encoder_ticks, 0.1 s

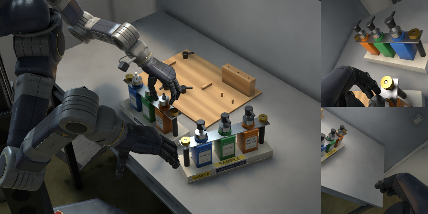R joints 106 57 -40 99 81 -108 -35, 270 -521 384, 0 0 -100, 98 20 0, 96, tips 15 -12 123, 21 106 124, 4 106 125, -13 107 122, -28 104 102. L joints 37 29 -92 107 9 -72 35, 398 -20 162, 0 -1 -100, -88 48 -1, 38, tips 15 -21 125, 24 -73 126, 6 -74 126, -10 -40 66, -22 -39 59. Torso joints 703. Base. Camera 212 -1287 1160, 10 77 -63, 98 -19 -7
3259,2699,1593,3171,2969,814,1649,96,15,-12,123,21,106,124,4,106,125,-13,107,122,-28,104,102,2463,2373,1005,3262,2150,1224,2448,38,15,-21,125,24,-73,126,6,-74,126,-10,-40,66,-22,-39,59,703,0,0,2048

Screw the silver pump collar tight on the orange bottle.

3258,2698,1592,3171,2968,815,1650,96,15,-12,123,21,106,124,4,106,125,-13,107,122,-28,104,102,2304,2316,1110,3234,1968,1070,2694,28,15,-25,125,24,-67,126,6,-69,126,-10,-40,66,-21,-39,59,703,0,0,2048
